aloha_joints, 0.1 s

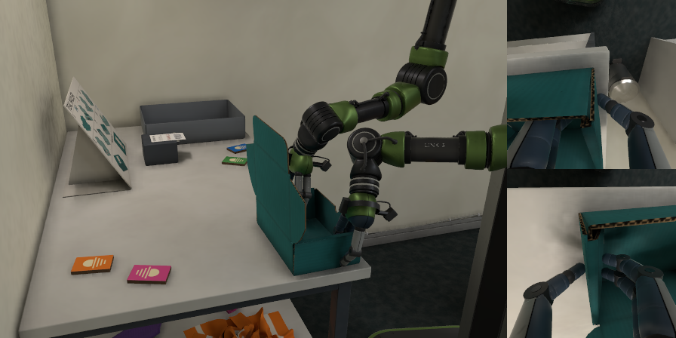R joints -29 5 83 -34 -84 -69, 504 -47 841, 20 20 -96, -28 95 14, 22, tips 0 -17 143, 12 23 145, -12 20 145. L joints -23 -9 93 -41 -91 -58, 424 169 823, 25 1 -97, -3 100 0, 3, tips 0 14 145, 12 -9 145, -12 -4 143. Torso joints 747. Base. Camera 681 1014 1375, -7 -92 -38, -100 8 0
[-0.406, -0.158, 1.624, -0.723, -1.592, -1.008, 0.03, 0.000, 0.014, 0.145, 0.012, -0.009, 0.145, -0.012, -0.004, 0.143, -0.500, 0.082, 1.443, -0.598, -1.461, -1.202, 0.17, 0.000, -0.017, 0.143, 0.012, 0.023, 0.145, -0.012, 0.020, 0.145, 0.747, 0.000, 0.000, 0.000]

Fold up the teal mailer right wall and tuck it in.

[-0.407, -0.162, 1.623, -0.725, -1.585, -1.008, 0.00, 0.000, -0.016, 0.128, 0.012, 0.011, 0.135, -0.012, 0.014, 0.133, -0.500, 0.082, 1.443, -0.599, -1.461, -1.201, 0.03, 0.000, -0.010, 0.141, 0.012, 0.015, 0.144, -0.012, 0.011, 0.144, 0.747, 0.000, 0.000, 0.000]
